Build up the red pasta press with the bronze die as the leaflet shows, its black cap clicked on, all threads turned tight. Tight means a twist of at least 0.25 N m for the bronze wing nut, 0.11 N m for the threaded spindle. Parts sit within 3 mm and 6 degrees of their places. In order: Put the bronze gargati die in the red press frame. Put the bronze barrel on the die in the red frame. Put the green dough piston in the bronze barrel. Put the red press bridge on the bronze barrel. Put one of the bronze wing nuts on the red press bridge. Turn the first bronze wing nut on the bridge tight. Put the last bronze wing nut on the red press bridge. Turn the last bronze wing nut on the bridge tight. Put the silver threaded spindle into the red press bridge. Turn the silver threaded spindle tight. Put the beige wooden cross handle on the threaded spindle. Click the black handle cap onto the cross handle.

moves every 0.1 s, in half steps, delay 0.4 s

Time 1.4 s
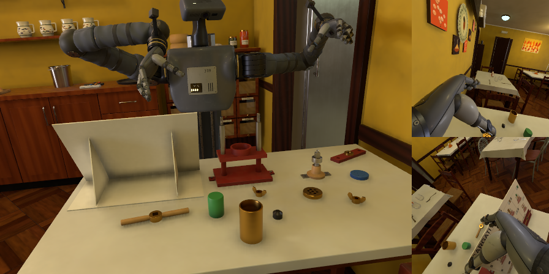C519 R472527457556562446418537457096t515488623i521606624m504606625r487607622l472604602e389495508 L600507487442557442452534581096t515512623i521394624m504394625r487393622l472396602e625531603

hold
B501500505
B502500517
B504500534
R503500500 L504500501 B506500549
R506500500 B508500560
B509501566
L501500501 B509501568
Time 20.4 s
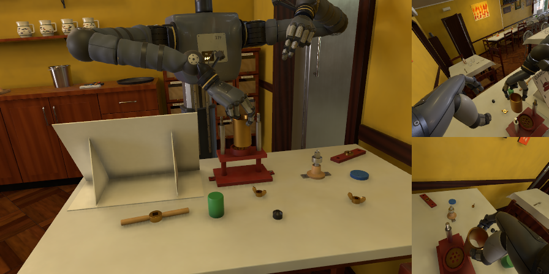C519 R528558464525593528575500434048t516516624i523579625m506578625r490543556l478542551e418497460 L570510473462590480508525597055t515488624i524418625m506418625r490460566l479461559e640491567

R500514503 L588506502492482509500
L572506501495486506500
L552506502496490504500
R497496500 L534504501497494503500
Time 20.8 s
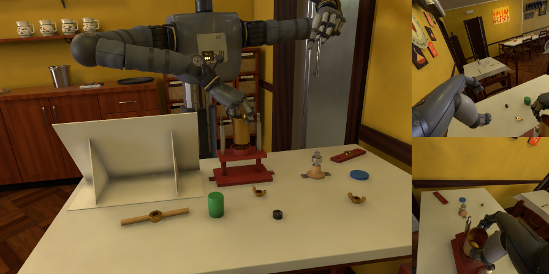C519 R529563473523593529577501437048t516516624i523579625m506578625r490543556l478542551e420502459 L592506472458585467489531595055t515488624i524418625m506418625r490460566l479461559e641494583

L517502499
Rt501531492
L499500501
hold
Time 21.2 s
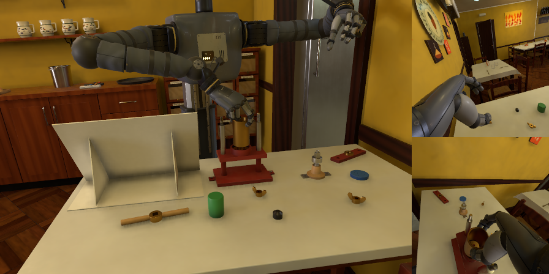C519 R529564473523593529577501437048t516516624i523579625m506578625r490543556l478542551e421502459 L605507472457582461480533592055t515488624i524418625m506418625r490460566l479461559e640495589

hold
hold
hold
hold
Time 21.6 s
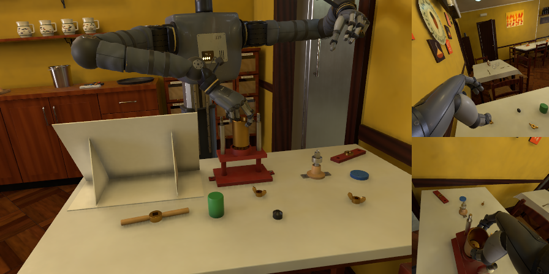C519 R528564473523593529577501437048t514516624i523579625m506579626r490543556l478542551e420502459 L605507472458582461480533592055t515488624i524418625m506418625r490460566l479461559e640495589

R500498500499500501500
R500498500497500503500
R500502500
R500506500
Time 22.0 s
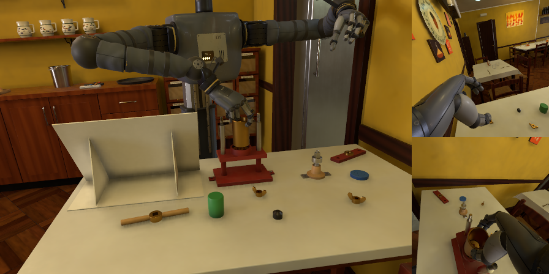C519 R528564473523593529577501437048t514516624i523579625m506579626r490543556l478542551e420502459 L605507472458582461480533592055t515488624i524418625m506418625r490460566l479461559e640495589

R500508500t504531492
R497508500
R497508500
R500506500
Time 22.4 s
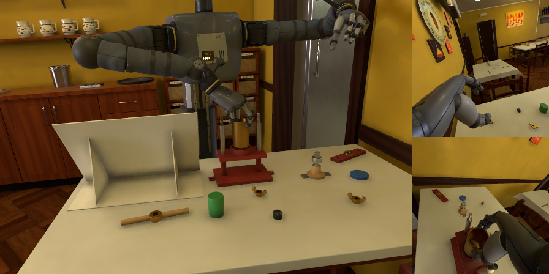C519 R529565473522594528577501437048t514516624i523579625m506579626r490543556l478542551e421503459 L606507472458582461480533592055t515488624i524418625m506418625r490460566l479461559e640495589

R500504500
hold
hold
R500500500
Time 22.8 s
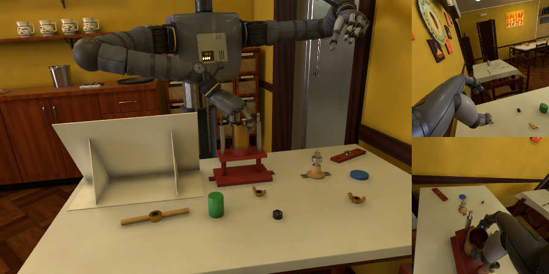C519 R528568473522593528577501437048t515516624i523579625m506579626r490543556l478542551e421504459 L605507472458582461480533592055t515488624i524418625m506418625r490460566l479461559e640495589

hold
R500496500
hold
hold
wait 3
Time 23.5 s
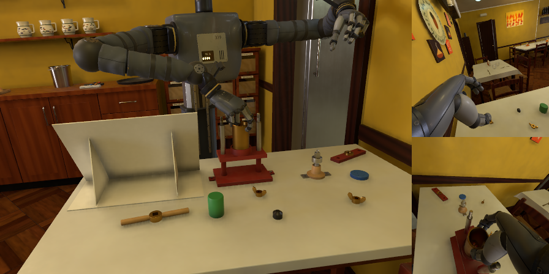C519 R528568473522594528577501437048t515516624i523579625m506579626r490543556l478542551e421504459 L605507472458582461480533592055t515488624i524418625m506418625r490460566l479461559e640495589

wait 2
R500502500t502523495i499488498m501488496 L483512492499500499500
R499504501500502500500t501508499i500496500m500496499 L467526483497502497500
Rt500499500i500501500m500501500 L448540471497506497500
Rt500498500i500502500m500502500 L436550463496508496500
R500502500t500497500i499503500m500503500 L429558459496508496500
Rt500496500i499504500m500504500 L426558459496508496500
Rt500495500i500505500m500505500r500498504l501498502 L425558461496510496500
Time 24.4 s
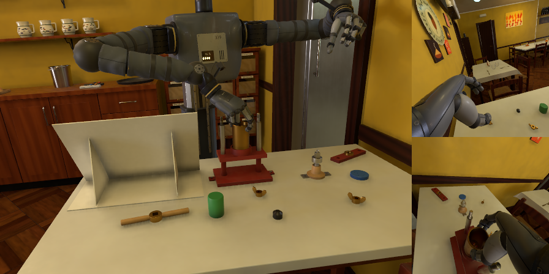C519 R528568473522594528577501436049t515515624i524579625m506579625r490543556l478542551e421505459 L602510470458582461481534592055t515488624i524418625m506418625r490460566l479461559e640496587

R500496500t500497500i501502500m500502500l501497503 L425556461496510496500
R500478500t500499500i501499500r500498507l500498505 L426556459497510497500e488536427
R497454497499500499500t500501500m500499500 L427558458497510497500e483536424
R487430485497502494500i500499500r500500504l500500503 L426558459500510497500
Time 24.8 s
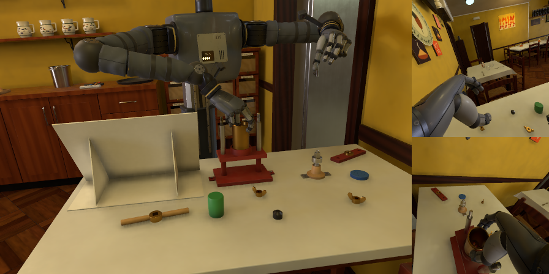C519 R528568473522594528577501436057t515511624i523583625m506583625r490543556l478542551e422505459 L585524461458582461489538592055t515488624i524418625m506418625r490460566l479461559e641502571

R473416473498506490500r500500502 L425556458501510499500
R463414458498510487500r500500502l501500502 L425556458504510498500
R454422447497512486500r500500502 L425558458508510497500
R449428440494512486500l500500502 L426556457510512495500
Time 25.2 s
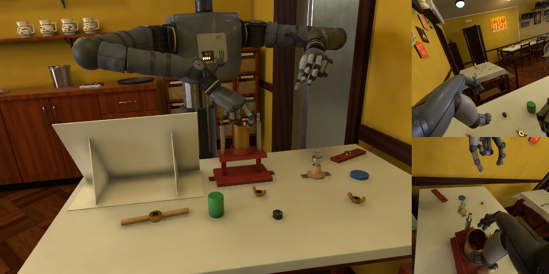C519 R528561472523594527577500436060t515509624i524584625m506584625r490540563l478539556e418500460 L568537452457582463497540592055t515488624i524418625m506418625r490460566l479461559e637510554

R446430437494512486500r500500501 L426556457511512497500e451514423
R445432436495514485500l500500501 L426556457514510497500e447504422
R445436436495514485500 L426556457515510495500
R443436435494512486500 L425556458515510495500
